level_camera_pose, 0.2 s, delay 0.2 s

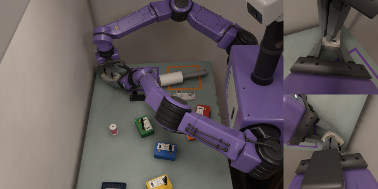R -215 954 947, 1 100 0, -96 1 -27, 7. L -193 993 945, -66 55 51, 61 0 79, 54. Base. Camera 1815, -6 76 65, 100 8 0
R446738487501600500404501473007 L452748486434555551561500579054 B500500500

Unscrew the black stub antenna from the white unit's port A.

R446739487500600500445500417000 L452748486433554551561500579044
